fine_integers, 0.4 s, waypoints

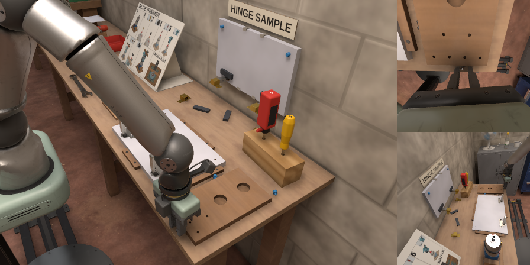R 310 -379 25, 1 0 -100, 11 -99 0, 20. Camera 90 -778 624, 46 67 -58, 83 -56 1
31013,-37856,2545,31360,1719,81,1973

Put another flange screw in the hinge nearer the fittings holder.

31004,-37857,1064,31354,1684,53,1973
